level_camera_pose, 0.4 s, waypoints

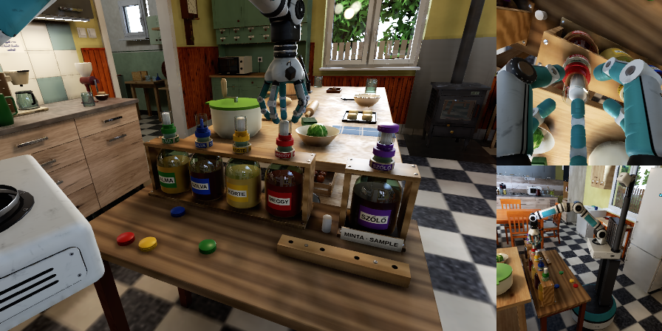R 93 170 734, 0 100 0, -59 0 81, 46, tips 0 -41 147, 39 -13 147, 24 33 146, -8 9 148, -38 -13 147. Base. Camera 491, -1 40 92, 100 3 0
R523543433500600500441500581046t500500500i500500500m500500500r500500500l500500500 B500500500

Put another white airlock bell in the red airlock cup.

R524539433500600500441500581044r504498499l499500500
